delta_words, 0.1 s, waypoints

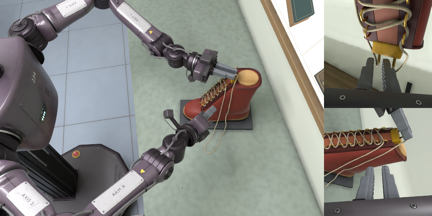R 95 845 482, 59 30 75, 49 -87 -3, 12. L 175 802 599, 90 -1 -43, 43 0 90, 13. Base. Camera 1103, -7 86 51, 100 8 0

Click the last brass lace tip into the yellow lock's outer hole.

R right 0 open 38 L left 6 down 2 away 2 tipleft 1 close 3 B500500500
